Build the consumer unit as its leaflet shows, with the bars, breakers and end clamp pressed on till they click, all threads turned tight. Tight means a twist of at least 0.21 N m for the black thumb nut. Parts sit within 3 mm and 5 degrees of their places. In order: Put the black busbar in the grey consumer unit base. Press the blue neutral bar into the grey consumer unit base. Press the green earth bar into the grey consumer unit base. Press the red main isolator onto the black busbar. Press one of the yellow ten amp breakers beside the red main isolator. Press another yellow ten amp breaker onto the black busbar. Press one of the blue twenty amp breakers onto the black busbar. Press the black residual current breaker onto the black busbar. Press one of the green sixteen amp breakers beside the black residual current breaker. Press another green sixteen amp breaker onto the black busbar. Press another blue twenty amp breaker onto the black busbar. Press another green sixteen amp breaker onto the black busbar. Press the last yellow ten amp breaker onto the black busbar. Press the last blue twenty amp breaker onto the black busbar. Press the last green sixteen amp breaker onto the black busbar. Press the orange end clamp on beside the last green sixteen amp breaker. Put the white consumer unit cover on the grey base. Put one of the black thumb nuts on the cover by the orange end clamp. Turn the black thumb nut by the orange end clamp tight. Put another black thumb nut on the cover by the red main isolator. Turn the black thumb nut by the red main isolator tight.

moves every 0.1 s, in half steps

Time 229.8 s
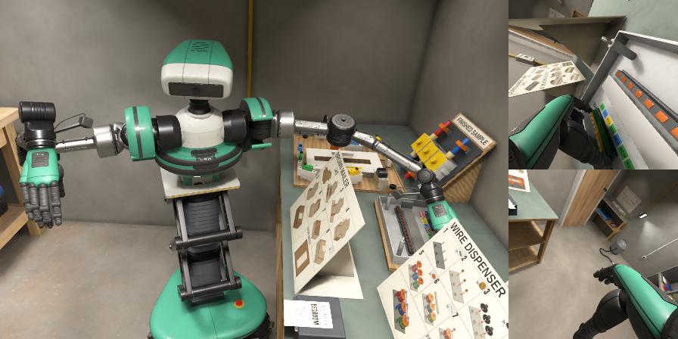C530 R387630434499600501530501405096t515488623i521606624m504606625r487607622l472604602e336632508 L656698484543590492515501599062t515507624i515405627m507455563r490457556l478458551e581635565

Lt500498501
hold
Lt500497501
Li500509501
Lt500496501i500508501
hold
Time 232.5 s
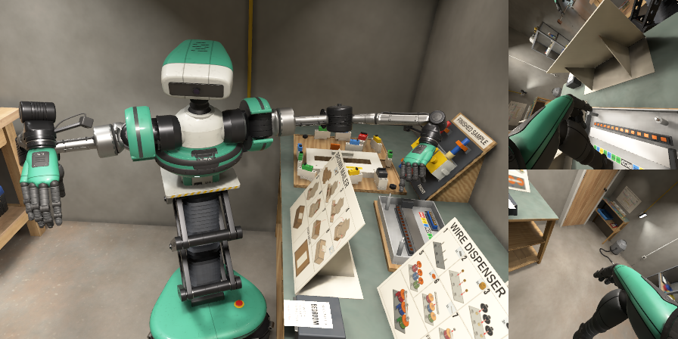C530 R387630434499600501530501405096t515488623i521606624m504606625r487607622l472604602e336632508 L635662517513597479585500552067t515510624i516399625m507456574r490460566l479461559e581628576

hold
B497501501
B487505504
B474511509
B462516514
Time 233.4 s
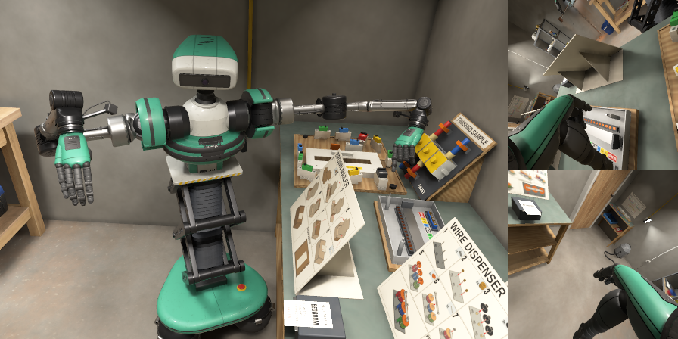C530 R396630455499600500535501406096t515488623i521606624m504606625r487607622l472604602e341632527 L639662551514597480583500556067t515510624i516399625m507456574r490460566l479461559e582628610

B472511511
B486506506
B492504503
B487507504
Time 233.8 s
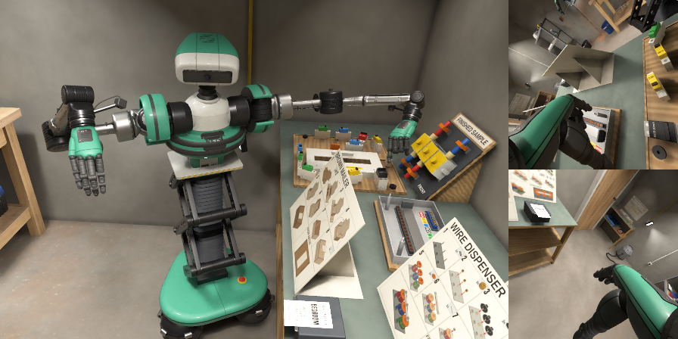C530 R400630464499600500538500407096t515488623i521606624m504606625r487607622l472604602e343632533 L640662567515597480581500559067t515510624i516399625m507456574r490460566l479461559e582628621

B475513509
B464519513
B456523515
B453524516
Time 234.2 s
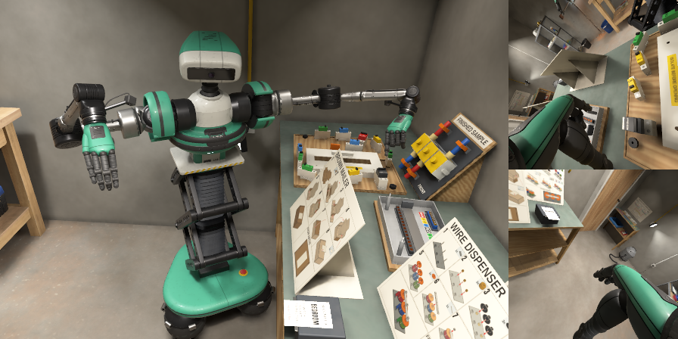C530 R406630477499600501541501409096t515488623i521606624m504606625r487607622l472604602e346632544 L642662587515597481579500561067t515510624i516399625m507456574r490460566l479461559e583628639

B456523515
B464519513
B474514509
B486507506
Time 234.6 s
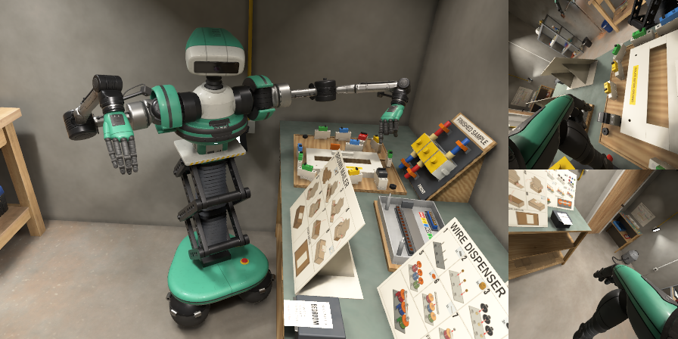C530 R412630493499600500544500410096t515488623i521606624m504606625r487607622l472604602e350632558 L644662612516597481577500564068t515510624i516399625m507456574r490460566l479461559e583628662

hold
hold
hold
hold
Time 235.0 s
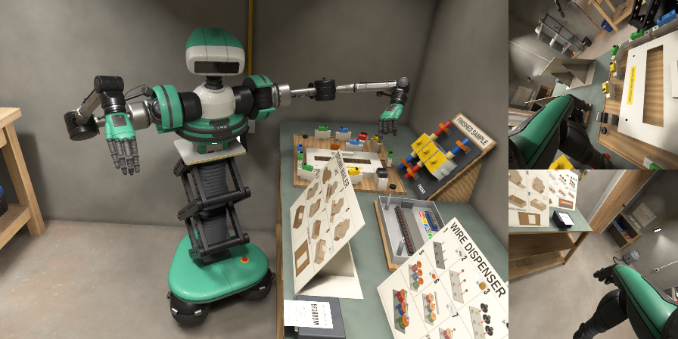C530 R413631493499600501544501410096t515488623i521606624m504606625r487607622l472604602e350632558 L644662612516597482577500564067t515510624i516399625m507456574r490460566l479461559e582628663

hold
hold
hold
hold
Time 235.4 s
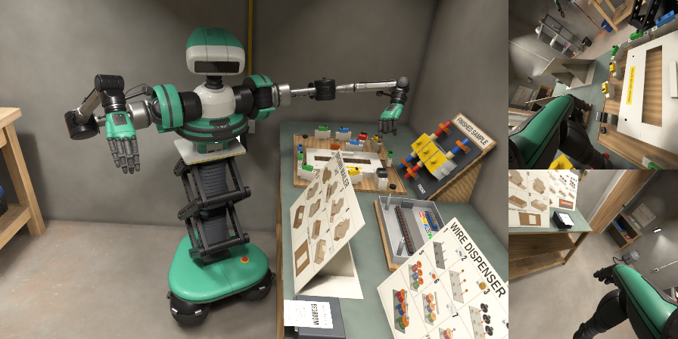C530 R413630494499600500544501410096t515488623i521606624m504606625r487607622l472604602e350632559 L644662614516597481576500564068t515510624i516399625m507456574r490460566l479461559e583628663

hold
hold
L498498526500496500500t500494501i500502500
L496498554500492500500t500488501i500508500
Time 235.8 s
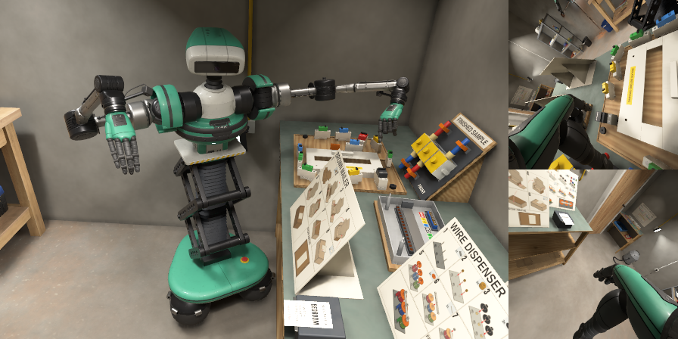C530 R413630493499600501544501410096t515488623i521606624m504606625r487607622l472604602e350632559 L644662614516597482576500565066t515509624i516400626m507456574r490460566l479461559e582628665

L495500588500486500500t500486501i500510500
L492500607500484500500t499489500i499507499
L490500622500482500500t499490500i499508499
L489502624498480501500t500497500i500503500
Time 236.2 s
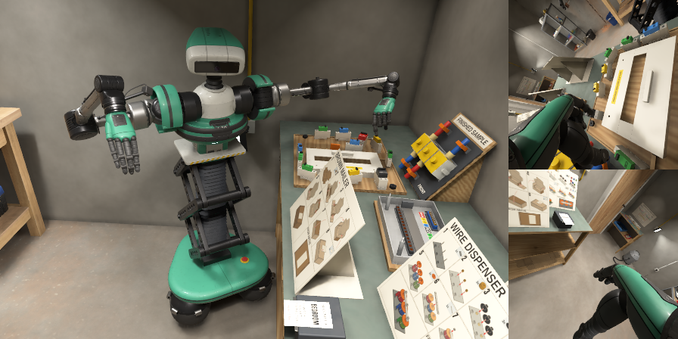C530 R413630493499600500544501410096t515488623i521606624m504606625r487607622l472604602e350632559 L643662635518597484569499573045t515494625i515411626m507456574r490460566l479461559e577632680

L490512622498480501500t501483499i501518499m500500498r500500498l500499499
L489526620501482502500t500498500i500503500m500500501r500500501l500500501e466524556
L490538617501482502500t501489499i501512499m499500500r499500500l501500500e466524549
L493548614501482502500t500505500i500494500m500500501r500500501l500500501e467520541
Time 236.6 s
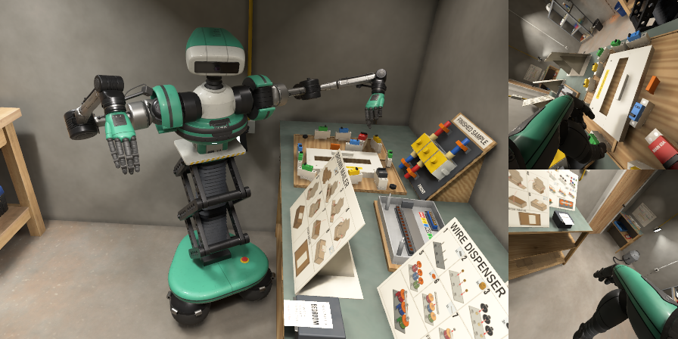C530 R413630493499600501544501410096t515488623i521606624m504606625r487607622l472604602e350632559 L641667660520597486558500581031t515485625i515421625m506457574r490460566l479461559e569637691

L494554606500484500500e471518531
L494556593502486499500
L496556558
L498550523
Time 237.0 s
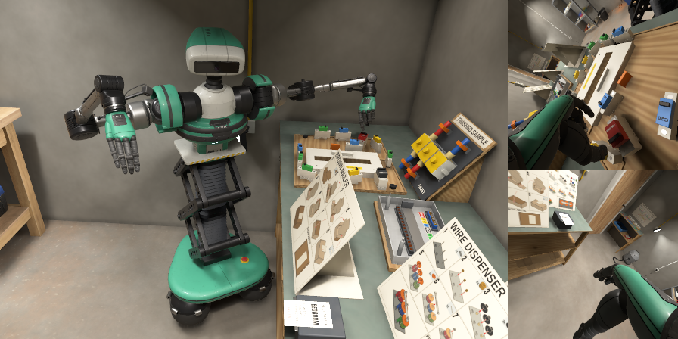C530 R413630494499600500544501410096t515488623i521606624m504606625r487607622l472604602e350632559 L640678678521597488550500587037t515488624i515417625m507456574r490460566l478461560e564641697

L501530502500500500500
L502512499
hold
hold
hold
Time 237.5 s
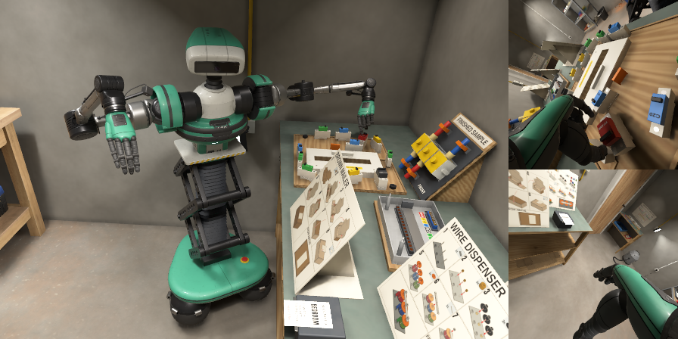C530 R413630493499600500544501410096t515488623i521606624m504606625r487607622l472604602e350632559 L640682679521597488550500587037t515489624i515417625m507456574r490460566l478461560e564641697

hold
L500516500500498500500
L501532502500496500500
L502542504
